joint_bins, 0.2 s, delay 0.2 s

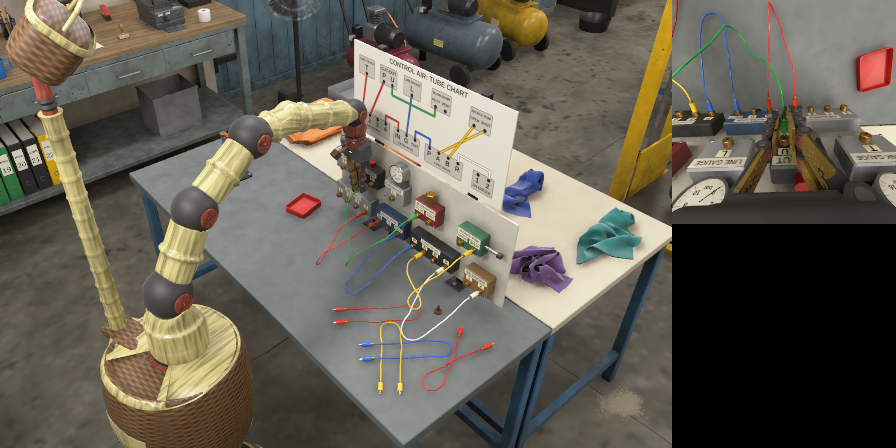R joints 2 32 18 59 -1 65 11, 786 -36 226, 10 -3 -99, 22 98 0, 11. Torso joints 169. Base. Camera -584 -1046 1394, 61 50 -61, 62 -78 -2

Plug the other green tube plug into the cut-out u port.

128 132 126 124 128 130 128 0 128 128 128 128
